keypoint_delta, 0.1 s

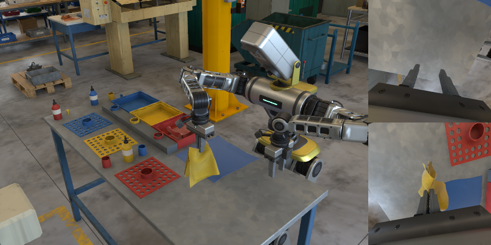R 37 710 1102, 0 100 0, -62 0 79, 4. L 320 772 1027, 0 100 0, 77 0 64, 50. Base. Camera 904, -2 47 88, 100 4 0

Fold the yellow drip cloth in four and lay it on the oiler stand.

R493489540500500496499500507 L500500500
